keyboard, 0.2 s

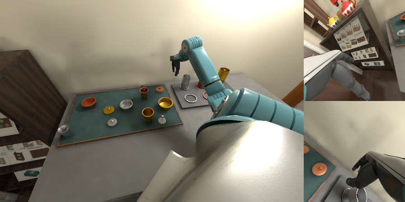R 142 390 641, 1 100 1, -18 -1 98, 17, tips 15 25 124, 15 69 125, 7 43 74. L -500 313 -15, 0 100 0, 79 0 -62, 96, tips 15 12 123, 21 -106 124, 4 -106 125. Base. Head -52 45. Camera 1328, 0 71 71, 100 0 0

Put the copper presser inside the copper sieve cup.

R> a47 f8 s5 q4
